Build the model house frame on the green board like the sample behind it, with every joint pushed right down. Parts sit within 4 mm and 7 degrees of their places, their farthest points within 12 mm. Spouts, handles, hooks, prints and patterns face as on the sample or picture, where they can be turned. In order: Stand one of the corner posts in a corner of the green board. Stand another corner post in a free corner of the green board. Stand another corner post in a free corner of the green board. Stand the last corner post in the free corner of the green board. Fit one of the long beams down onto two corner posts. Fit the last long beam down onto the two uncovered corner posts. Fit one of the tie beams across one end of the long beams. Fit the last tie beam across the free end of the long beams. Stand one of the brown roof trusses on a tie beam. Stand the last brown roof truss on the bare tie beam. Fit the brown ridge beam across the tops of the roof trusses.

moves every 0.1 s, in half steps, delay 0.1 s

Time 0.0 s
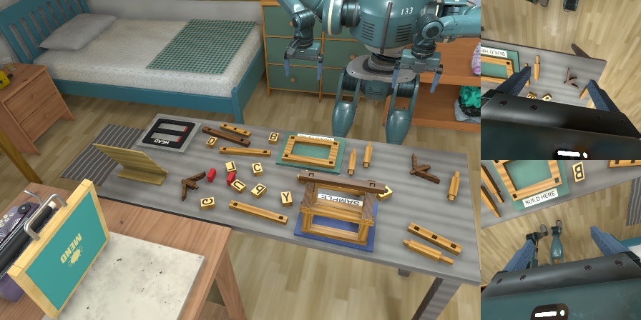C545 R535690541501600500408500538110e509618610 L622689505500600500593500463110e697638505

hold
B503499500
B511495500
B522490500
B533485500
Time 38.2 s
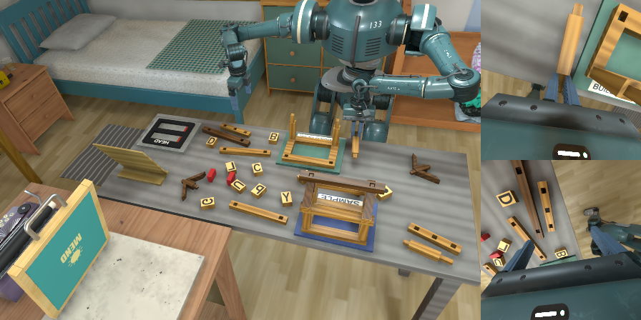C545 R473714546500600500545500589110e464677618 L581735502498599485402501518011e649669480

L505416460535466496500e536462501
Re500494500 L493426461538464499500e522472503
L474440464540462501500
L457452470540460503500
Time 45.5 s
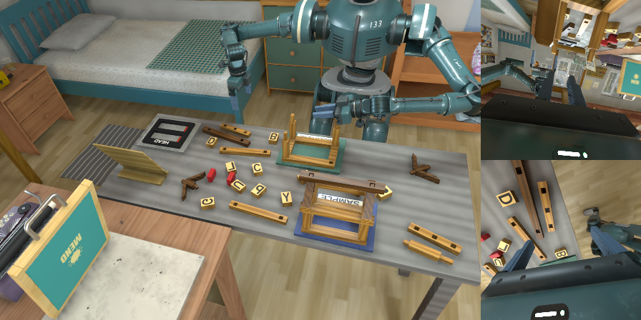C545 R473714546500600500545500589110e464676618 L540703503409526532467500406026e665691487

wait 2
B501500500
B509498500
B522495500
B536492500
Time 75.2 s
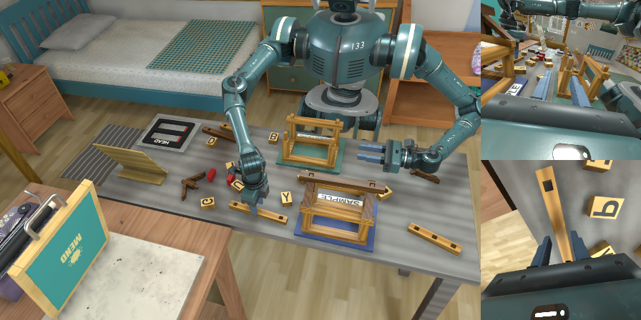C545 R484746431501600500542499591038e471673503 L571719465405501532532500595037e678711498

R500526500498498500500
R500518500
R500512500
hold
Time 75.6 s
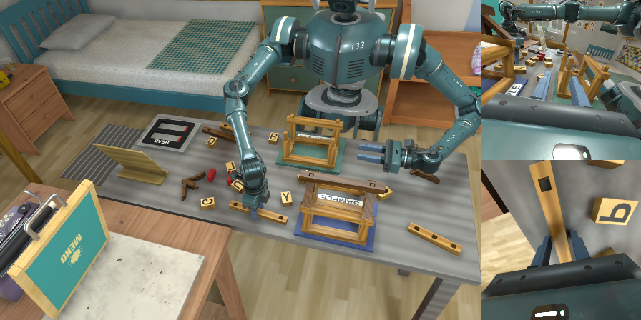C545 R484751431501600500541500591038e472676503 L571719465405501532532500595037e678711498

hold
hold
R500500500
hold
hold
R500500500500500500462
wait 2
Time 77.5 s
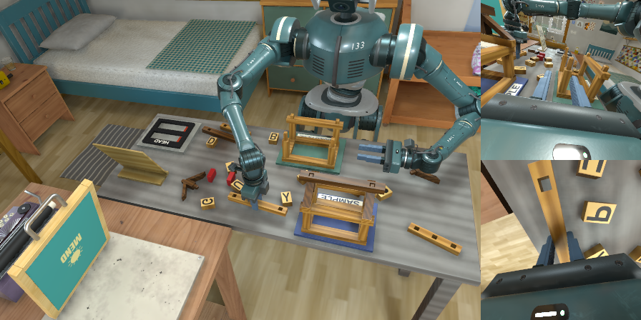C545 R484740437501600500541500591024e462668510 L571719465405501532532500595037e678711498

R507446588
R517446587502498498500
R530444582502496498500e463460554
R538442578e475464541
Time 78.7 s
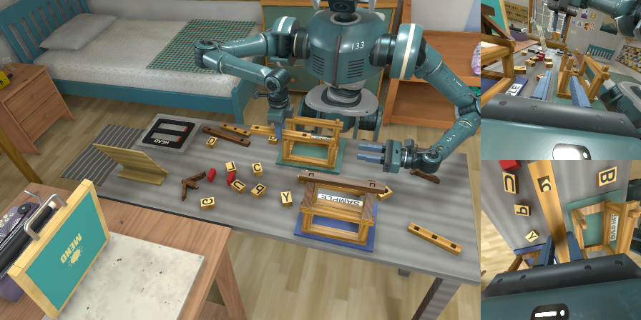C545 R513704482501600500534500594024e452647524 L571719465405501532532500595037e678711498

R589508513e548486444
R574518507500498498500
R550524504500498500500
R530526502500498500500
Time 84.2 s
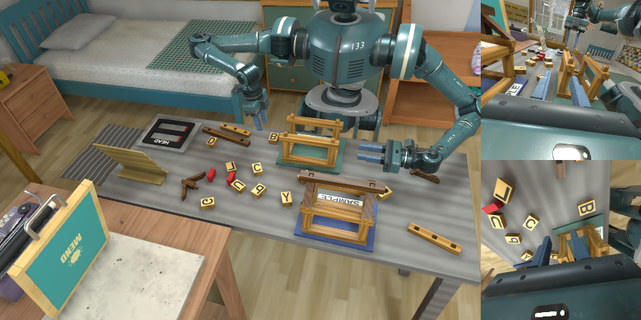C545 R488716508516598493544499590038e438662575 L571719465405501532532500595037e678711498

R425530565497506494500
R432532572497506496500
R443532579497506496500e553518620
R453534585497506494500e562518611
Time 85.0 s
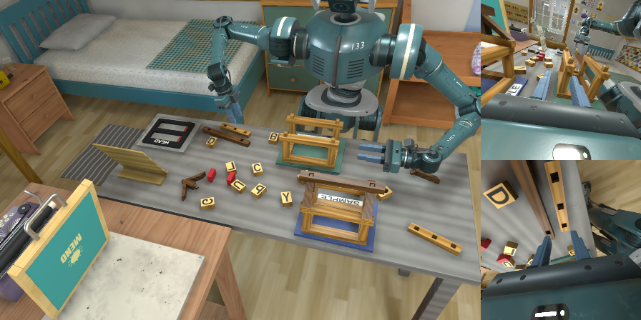C545 R464731540525596485552500585038e461668621 L571719465405501532532500595037e678711497

R468536526498504498500
R480532514
R491522505500500500500e500504500
R498512502e502510500
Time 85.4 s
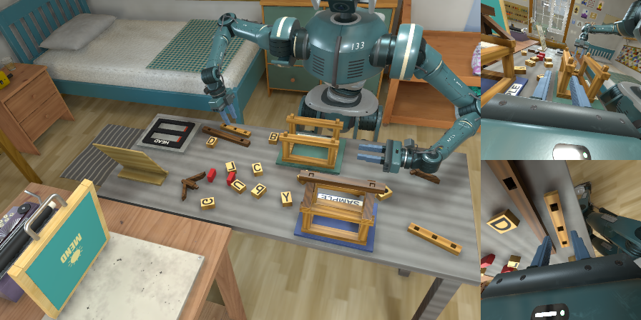C545 R459738543526595483554500584038e463668623 L571719464405501532532500595037e678711497

Re500506498
R500502500
hold
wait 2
R504512499
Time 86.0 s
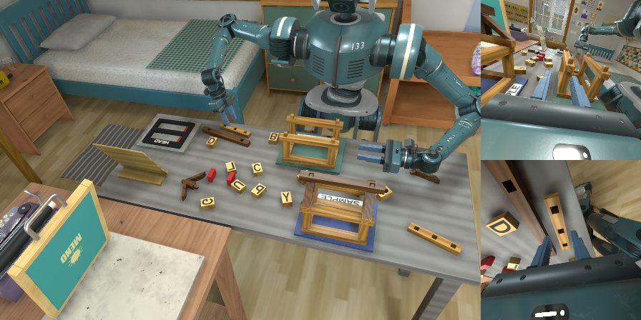C545 R459738543526595483554500584038e464669623 L571719465405501532532500595037e678711497

R507526495
R509534493
R511536493
R509534495
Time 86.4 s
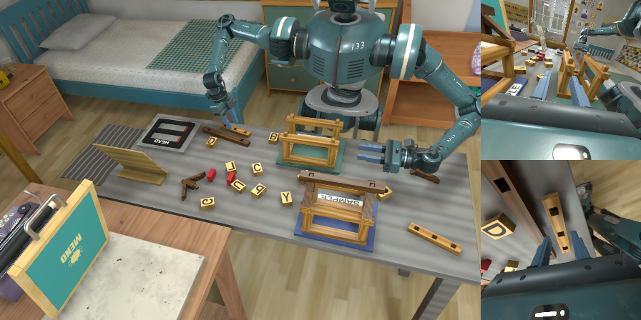C545 R461744542526595483554500584038e461668621 L571719465405501532532500595037e678711497

R507528495
R504518497
R504510499
R502506498
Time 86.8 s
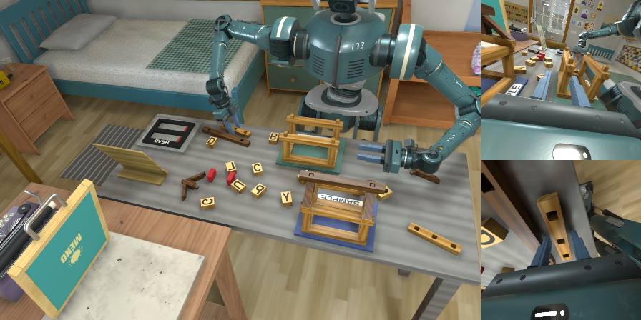C545 R462749541526595483554500584038e459668619 L571719465405501532532500595037e678711497

hold
hold
hold
hold
R500500500500500500462
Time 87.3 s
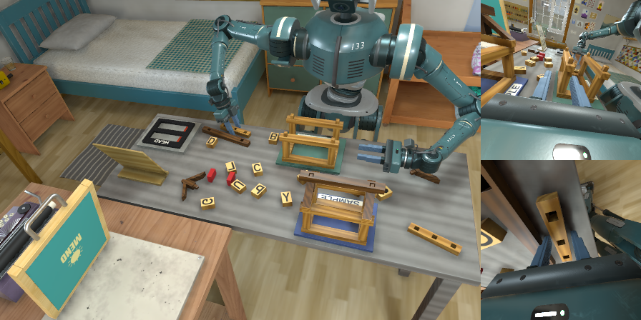C545 R463750541526595483554500584038e459668619 L571719465405501532532500595037e678711497

hold
hold
hold
hold
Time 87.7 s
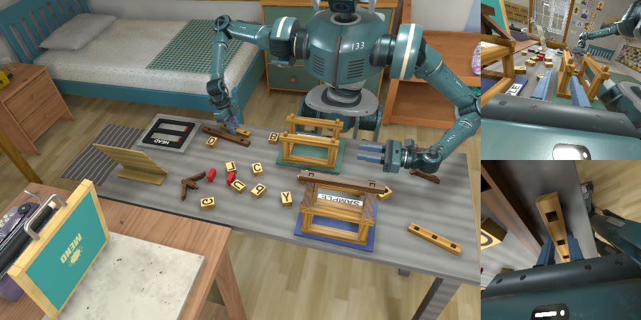C545 R463750541526595483554500584024e459668619 L571719465405501532532500595037e678711497

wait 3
R500484500
R504466499500496500500
R515446492500486500500e506508503
R527434481500476498500
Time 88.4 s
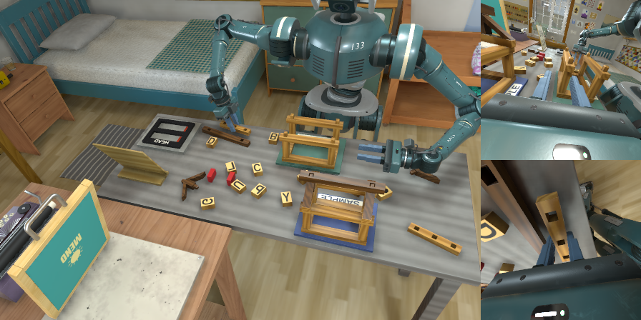C545 R464743541527595484550500587024e460668620 L571719465405501532532500595037e678711497

R542432471500464500500
R555438465500452500500
R556442457500444500500
R552444454500444498500
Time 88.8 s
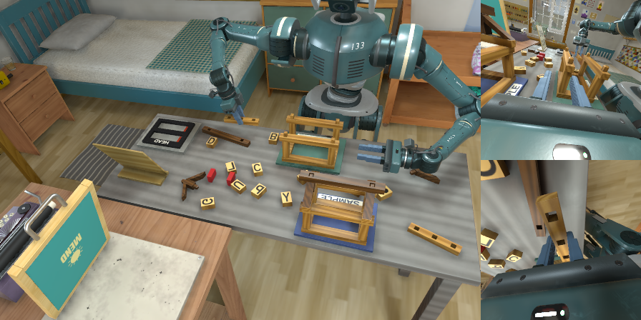C545 R474729533530595494518500598024e452668611 L571719465405501532532500595037e678711497

R553446452500444498500
R553444452500444498500
R558442457500446500500
R561444462500446500500
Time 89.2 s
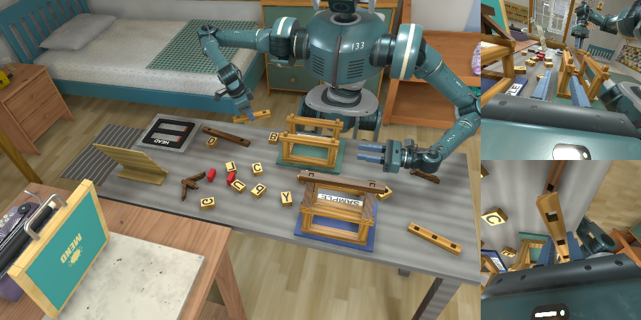C545 R486717524530595508476500597024e441664589 L571719465405501532532500595037e678711497

R567446468500446498500e478464388
R568450470500446498500e489458384
R567456468498444500500e499458381
R563462464498444498500e512464378
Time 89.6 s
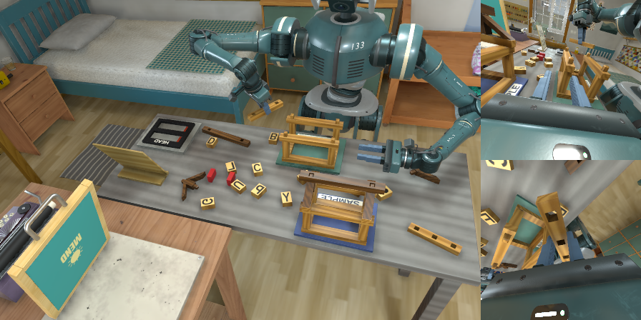C545 R501706517524595520438500578024e438656563 L571719465405501532532500595037e678711497

R560474459500444498500e522464380
R556490459500446500500
R551506464500450500500
R542516471500458500500
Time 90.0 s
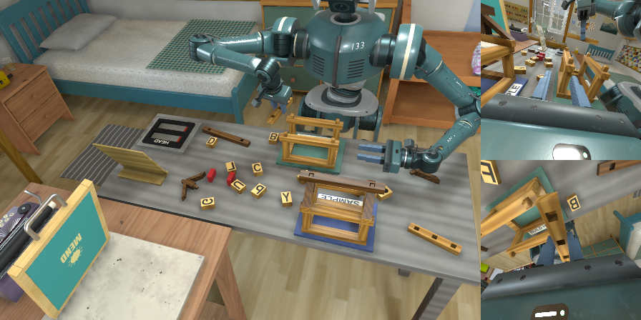C545 R513703509515595528412500547024e444650538 L571719465405501532532500595037e678711497

R529524480500472500500
R518528486498484500500
R509522493498492498500
R502514498
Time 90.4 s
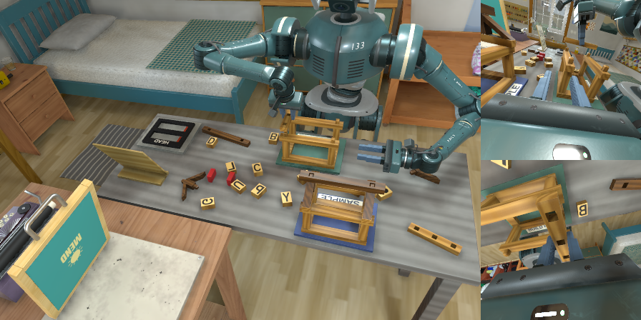C545 R518708505511595530405500533024e448652529 L571719465405501532532500595037e678711497

R498506500500500500500
R498502500
R500500500
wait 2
R500500500
hold
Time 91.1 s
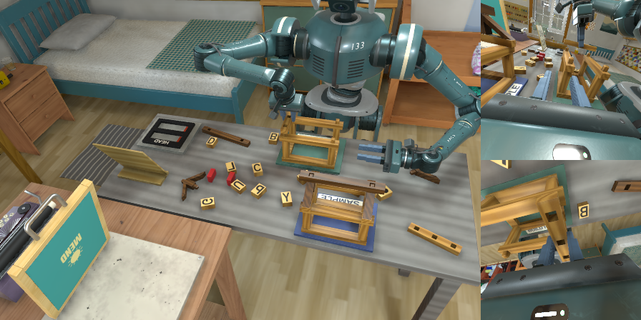C545 R517709505511595530405501533024e448653529 L571719465405501532532500595037e678711497

R500506500
R500510502
R500514502
R500514502500500502500
R500514500
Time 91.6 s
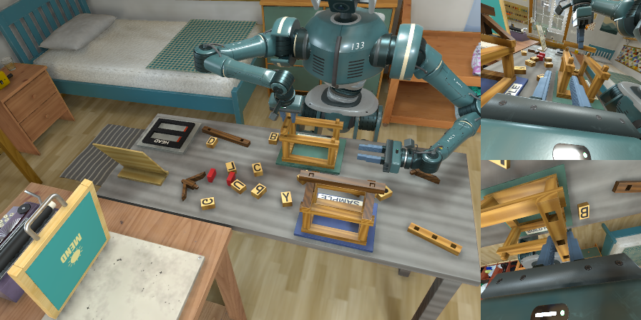C545 R517712506511595530406500533024e448654529 L571719465405501532532500595037e678711497

R500512500
hold
hold
R500514502
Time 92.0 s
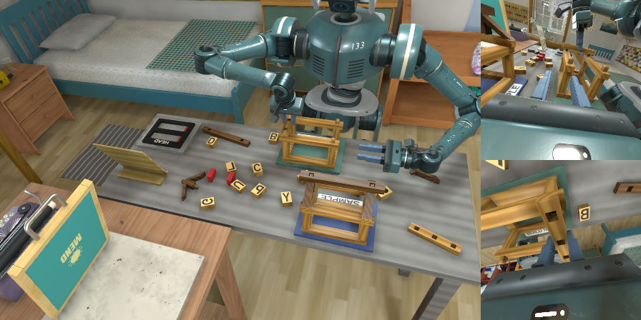C545 R517713506510595530405500533024e448655529 L571719465405501532532500595037e678711497

R500522502
R499528504
R499532504e500508498
R499534504
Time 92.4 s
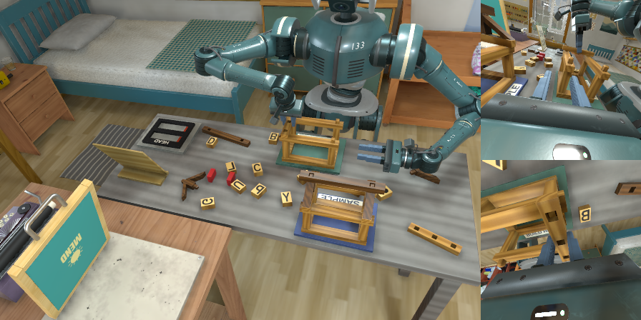C545 R517716506510595530405500533024e448656528 L571719465405501532532500595037e678711498

R499532506
R497534506
hold
hold
R500518502
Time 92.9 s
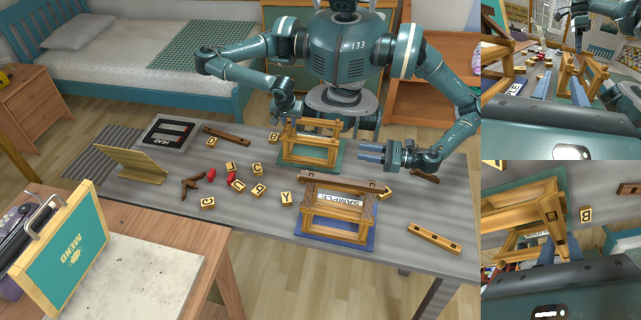C545 R517717506511595529406500533024e448656529 L571719465405500532532500595037e678711498

R500506500502500500515
R500502500
hold
hold
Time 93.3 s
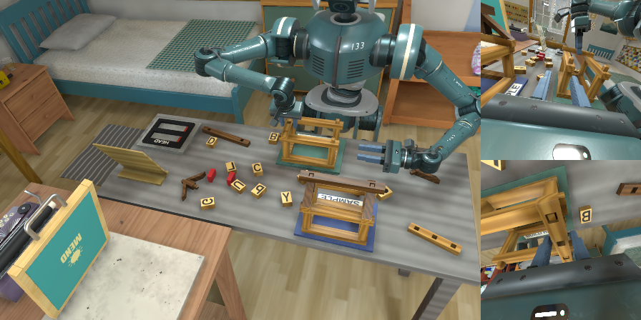C545 R517717506511595530406500533039e448656528 L571719465405501532532500595037e678711497

hold
hold
R499486496 L507498489497502494500
R497470494 L515494476496504487500
R493454489500502500500 L525494461492506481500
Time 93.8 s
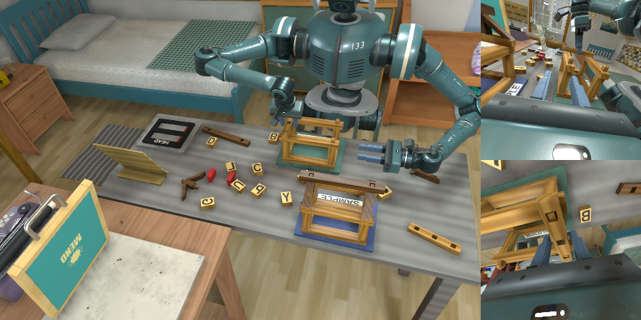C545 R517715505510595530405500533039e448655528 L572718463406504533533500594037e679709495

R484444484500506500500 L535498446489508474500
R465448473500518500500 L545502433488510468500
R446462465500530500500e483484540 L550506424485512462500
R432484461500536500500 L551512420483512461500
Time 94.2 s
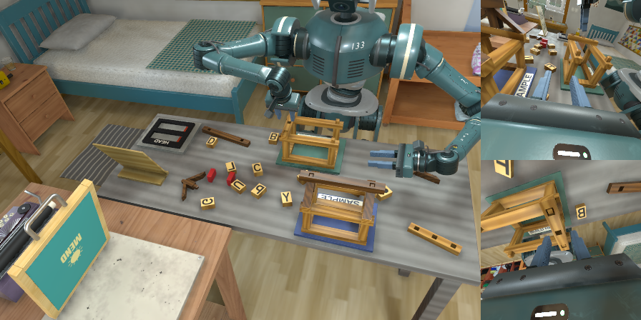C545 R512704501513595529409500542039e446650534 L581718450411526538540500592037e678701484

R426502460500540500500 L553516418483512461500
R425514458500540500500 L553522420481512463500
R427520458500540500500 L553522418481512463500
R436522464500534502500 L555524418479512463500
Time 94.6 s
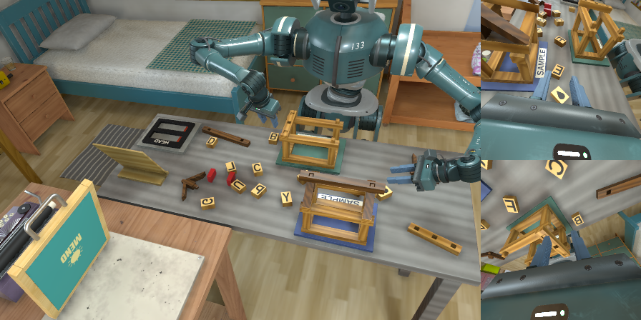C545 R496704491521595524425500566039e442653542 L592722432427555540548500588037e671696472

R447522471500528502500 L555524418479512463500
R459516477500518500500 L555526416476512465500
R470508482498510500500 L555526416476512467500
R483504490498506502500 L555526416476512467500
